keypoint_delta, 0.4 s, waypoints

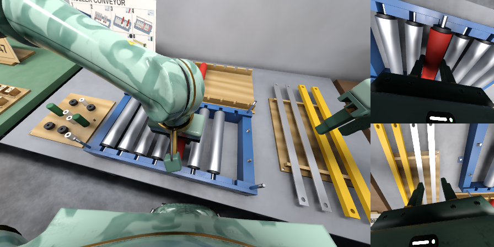R 346 247 143, 0 100 -1, -100 0 6, 43. L -15 321 156, 3 99 14, -97 0 24, 37. Base. Head 3 57. Camera 403, 0 84 54, 100 0 0

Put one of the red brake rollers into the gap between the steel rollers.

R500500500 L502503507509499495490500500 B500500500
